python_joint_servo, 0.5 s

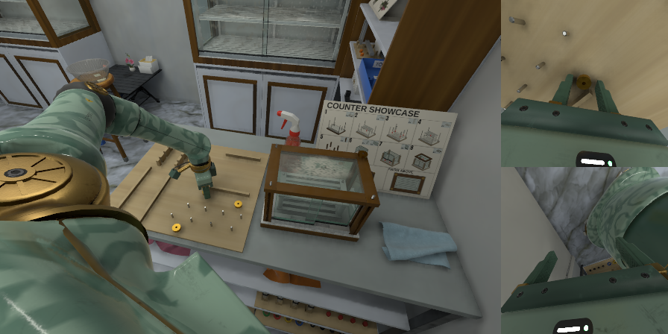R joints -38 9 -10 76 10 -39 5, -9 -254 641, 1 0 -100, -32 95 -1, 110. L joints 71 71 -115 79 104 -52 -4, 348 529 886, 0 1 -100, 45 89 1, 42. Torso joints 476. Base. Camera 87 57 1517, 51 49 -71, 69 -72 0
right.servo_j([-0.670, 0.151, -0.171, 1.318, 0.170, -0.681, 0.080])
right.gripper.move(0.110)
left.servo_j([1.233, 1.247, -2.006, 1.384, 1.819, -0.902, -0.068])
left.gripper.move(0.042)
torso.move(0.476)
base.move(0.000, 0.000, 0.000)

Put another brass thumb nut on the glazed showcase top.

left.servo_j([1.227, 1.243, -2.005, 1.378, 1.820, -0.896, -0.073])
left.gripper.move(0.016)
